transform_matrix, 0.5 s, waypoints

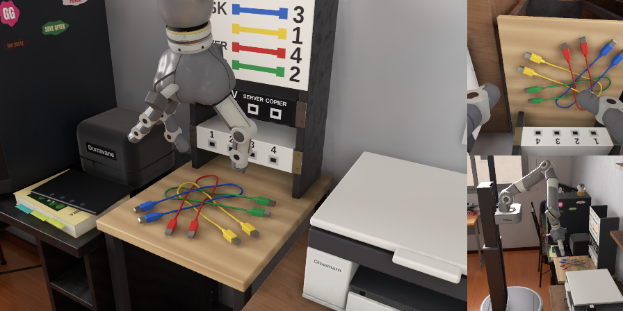R 449 -345 201, 21 4 -98, -3 100 4, 85, tips 0 -63 175, 30 121 160, 0 46 176, -30 121 160. Camera -58 -725 495, 76 49 -44, 54 -84 0
matrix: -0.978 -0.026 0.207 0.449 -0.018 0.999 0.043 -0.345 -0.208 0.038 -0.977 0.201; gripper: 0.085; thumb: 0.000 -0.063 0.175; index: 0.030 0.121 0.160; middle: 0.000 0.046 0.176; ring: -0.030 0.121 0.160

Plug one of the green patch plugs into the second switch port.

matrix: -0.972 -0.032 0.232 0.477 -0.021 0.999 0.050 -0.334 -0.233 0.044 -0.972 0.175; gripper: 0.045; thumb: 0.000 -0.042 0.166; index: 0.030 0.125 0.156; middle: 0.000 0.025 0.160; ring: -0.030 0.125 0.156
